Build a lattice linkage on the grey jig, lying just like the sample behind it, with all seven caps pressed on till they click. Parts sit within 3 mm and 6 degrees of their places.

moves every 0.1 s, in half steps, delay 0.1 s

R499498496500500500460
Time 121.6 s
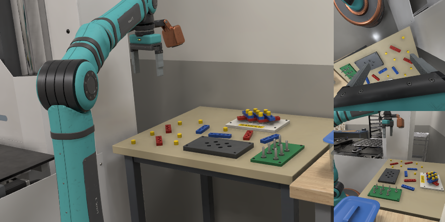C515 R480575657500600500433500575110

R515498490500500500460
R542498477500498500460
R576498461500498500460
R604496449500496500460
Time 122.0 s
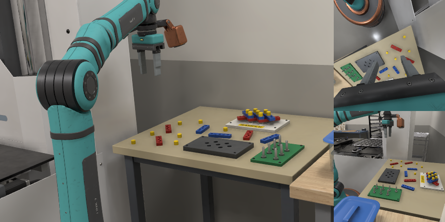C515 R483575656500600500433500574051

R621496441500496500477
R628496437500494500500
R631498436501494498500
R631498436501494498500
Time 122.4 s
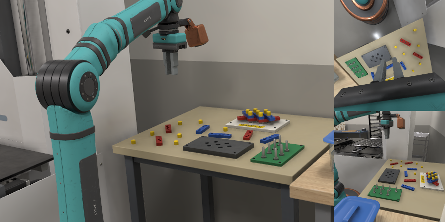C515 R502575647499600500431499573018

R631498436501494498500
R631498436501494498500
R631498436501492498500
R631498436499492498500
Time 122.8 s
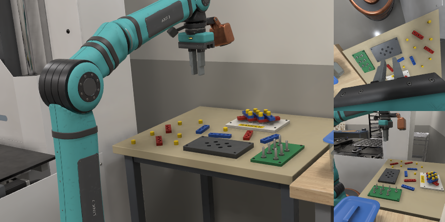C515 R522575638499600501429499570018

R633498436499492498500
R633498436498492499500
R630502438498492499500
R630508438498492499500
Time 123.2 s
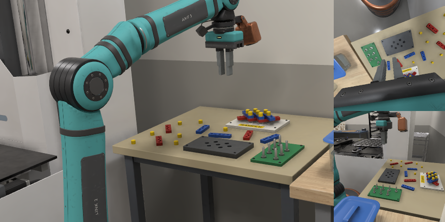C515 R543575628499600500426499567018

R618532442499492498500
R604564451501492498500
R580596461501492498500
R558618471
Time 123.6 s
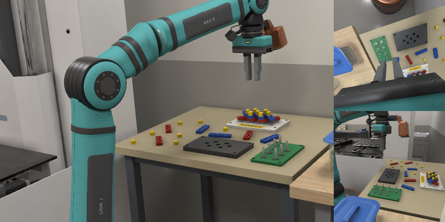C515 R562581619499600500423499564018

R539632480499494498500
R527638485499494498500
R517638490500494500500
R510636493500494500500
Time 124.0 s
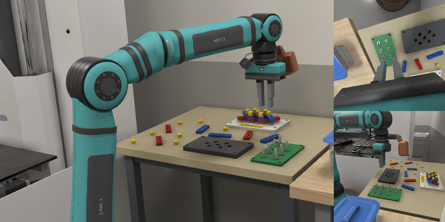C515 R569602616500600500421500561018

R506622495
R501600496
R499566498501498498500
R498536499
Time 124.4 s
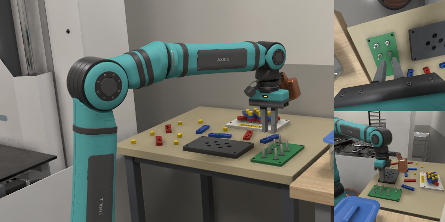C515 R570621615499600500419500559018

hold
hold
R498498499
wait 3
R496496499
hold
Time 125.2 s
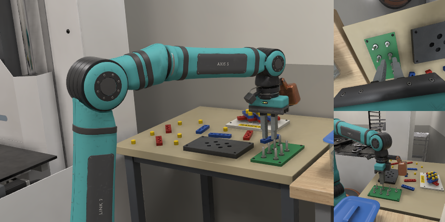C515 R570624615500600500419500559018

hold
R498496499
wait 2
R498500499
R498518499
R498538501
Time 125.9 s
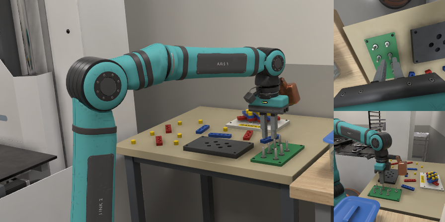C515 R570624615500600500419500559018

R498544501
R498538501
R498522501
hold
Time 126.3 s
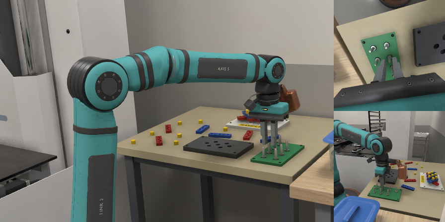C515 R570630616500600500419500559018

hold
R498498499500500500482
hold
hold
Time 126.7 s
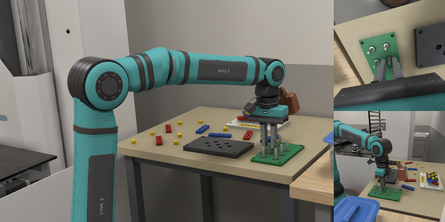C515 R570631616500600500419500559008

hold
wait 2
R496466499
R491436504
R465414521
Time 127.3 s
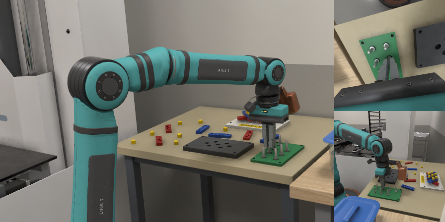C515 R570630616500600500419500559006

R433416543
R405438564
R387462576
R379480582
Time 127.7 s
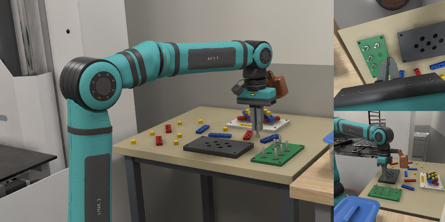C515 R560618623500600500419500559006

R376492583
R376498585
R376504583
R382520578
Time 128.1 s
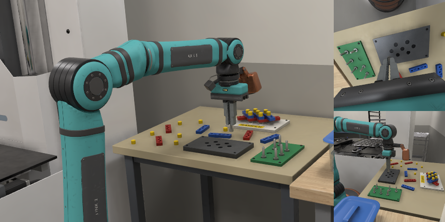C515 R541616636501600500419501559006

R392538571
R423554551
R456562529
R483546510
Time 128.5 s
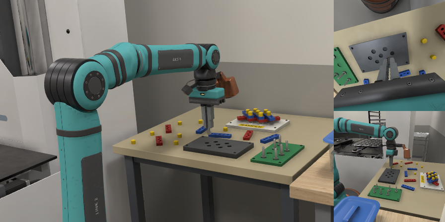C515 R525622647500600500419501559006

R493528502
hold
hold
hold
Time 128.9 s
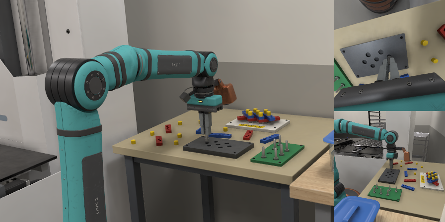C515 R524627648500600500419500559006

R501498498
hold
hold
R501498496
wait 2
R501498498
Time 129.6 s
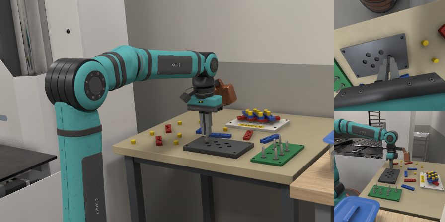C515 R524627647500600500419500559006

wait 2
R499504498
R498510499
R498516499
R498518499
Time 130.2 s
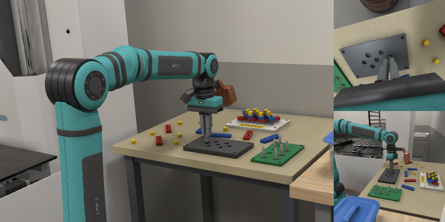C515 R524628647500600500419500559006

hold
R501508498
hold
hold
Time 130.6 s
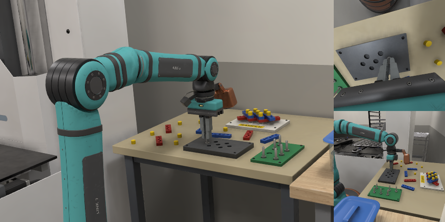C515 R524631648500600500419500559006

R499498498500500500512
hold
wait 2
R501494498
R504472495
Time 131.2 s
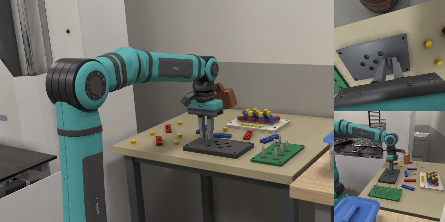C515 R524631647500600500419500559018

R510450488
R533442466
R557452439
R580470417
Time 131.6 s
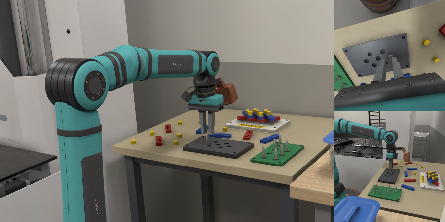C515 R526625646500600500419500559018

R591482408
R594490404
R595496402
R593498402
